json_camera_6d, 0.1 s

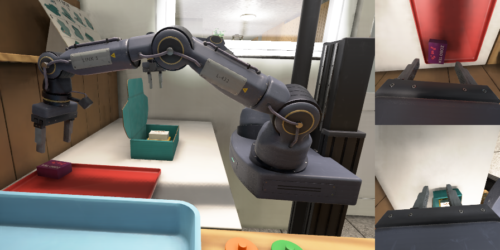R -163 -200 1100, 6 98 20, 100 -4 -7, 40. L -388 52 624, -22 93 29, -23 24 -94, 82. Base. Camera 323, 3 -97 -25
{"right": {"position": [-0.163, -0.200, 1.100], "rotation": [0.056, -0.207, 0.977, 0.997, -0.044, -0.066], "gripper": 0.040}, "left": {"position": [-0.388, 0.052, 0.624], "rotation": [0.947, 0.276, -0.167, -0.235, 0.236, -0.943], "gripper": 0.082}, "base": [0.000, 0.000, 0.000]}

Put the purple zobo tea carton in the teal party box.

{"right": {"position": [-0.163, -0.201, 1.100], "rotation": [0.056, -0.207, 0.977, 0.997, -0.044, -0.066], "gripper": 0.040}, "left": {"position": [-0.402, 0.063, 0.629], "rotation": [0.944, 0.284, -0.165, -0.235, 0.234, -0.943], "gripper": 0.082}, "base": [0.000, 0.000, 0.000]}
